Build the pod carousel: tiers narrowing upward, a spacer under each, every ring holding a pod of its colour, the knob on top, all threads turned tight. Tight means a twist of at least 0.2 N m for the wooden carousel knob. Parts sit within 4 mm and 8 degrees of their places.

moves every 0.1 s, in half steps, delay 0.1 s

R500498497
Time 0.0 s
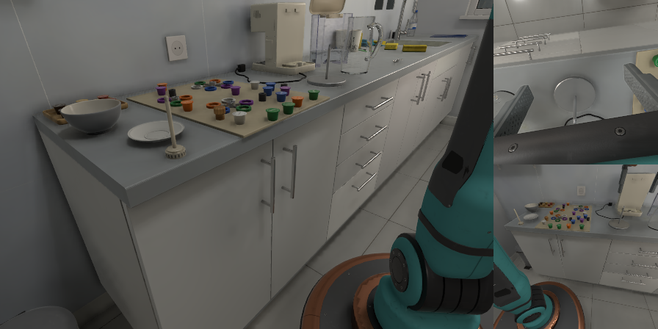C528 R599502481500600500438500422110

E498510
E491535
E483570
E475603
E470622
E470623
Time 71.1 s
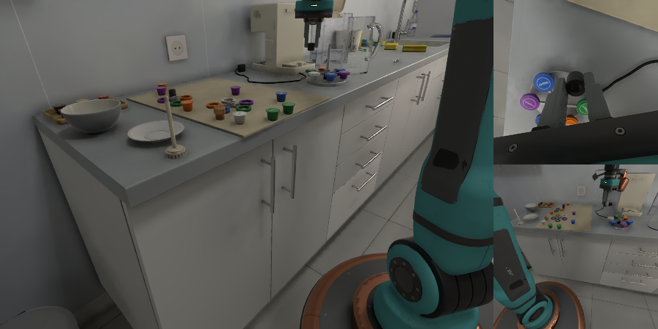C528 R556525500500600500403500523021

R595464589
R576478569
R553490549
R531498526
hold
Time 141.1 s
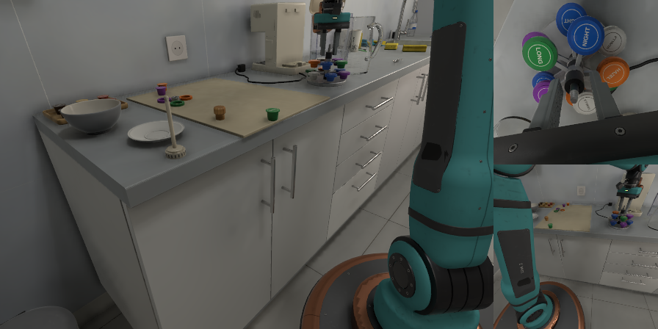C528 R572535516500600500401500489033

R481408490
R458414479
R420440463
R385466447
R358492436
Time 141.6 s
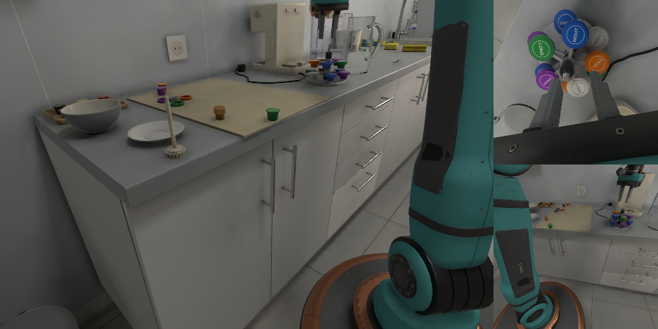C528 R565521514501600500401501489033

R341510428
R335524425
R332530423
R332534423
R332538423
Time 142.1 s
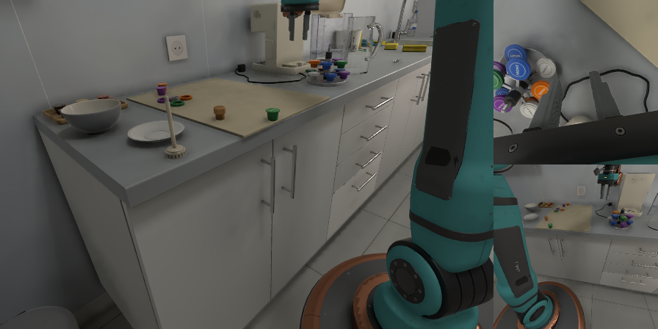C528 R536523501501600500401501489033

R332540423
R332540423
R329540424
R329542424
R329542424
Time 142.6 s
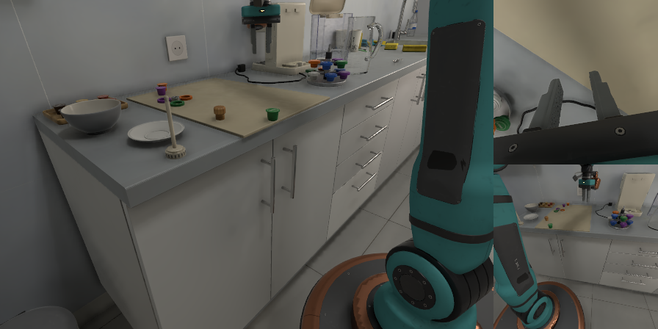C528 R504531487501600500401501489033

R331544425
R332542423
R332542423
R331544425
R335546427
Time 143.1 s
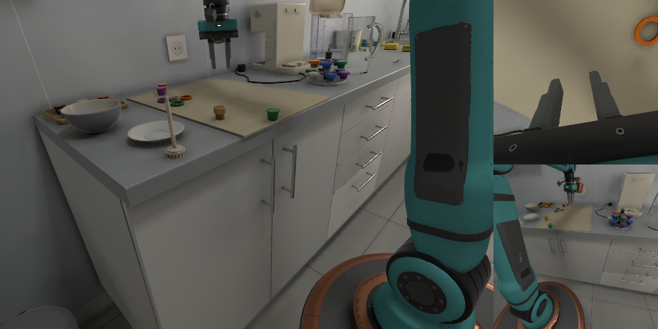C528 R473539473501600500401501489033

R351544433
R372542443
R404536457
R437530471
R466518484500500502500
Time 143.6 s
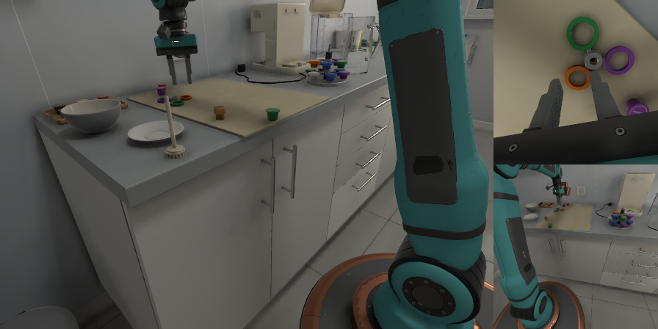C528 R447547462501600500401501489033

hold
hold
hold
hold
hold
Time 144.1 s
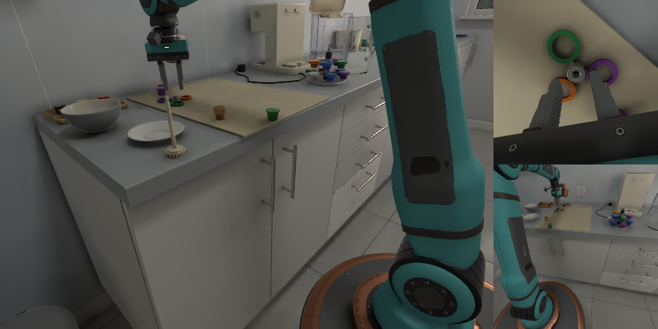C528 R444549461500600500401500489033

hold
R502498500
R504498500
hold
hold
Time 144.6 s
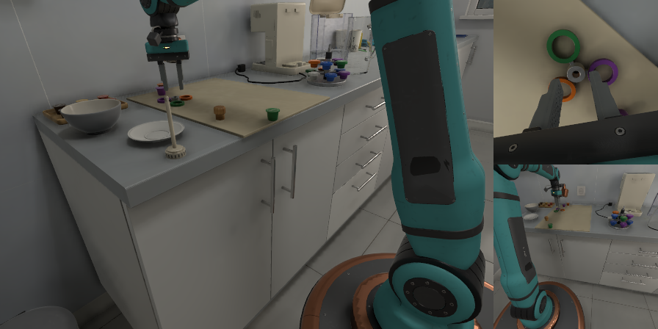C528 R444549461500600500401500489033

hold
hold
R500508498
R498518498
R498530498
